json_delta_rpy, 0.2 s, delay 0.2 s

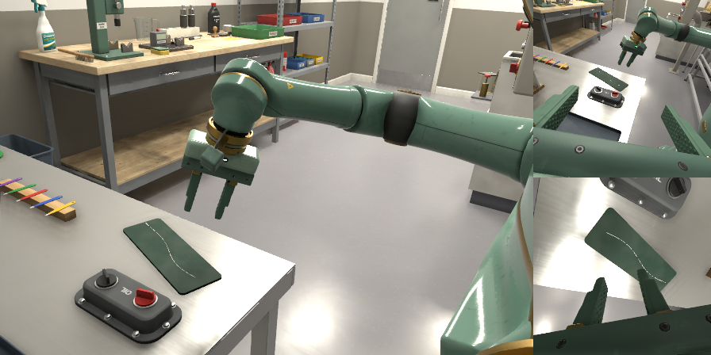R 595 -83 966, 27 12 -96, 71 65 28, 41. L 453 337 1144, 34 -89 -31, -94 -33 -8, 110. Camera 138 364 1312, 54 -73 -41, -79 -61 5

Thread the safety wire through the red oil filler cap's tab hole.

{"right": {"position": {"x": 8.1, "y": 12.1, "z": -26.4}, "rotation": {"roll": -2.2, "pitch": 4.3, "yaw": 9.6}, "grip": 0.31}}
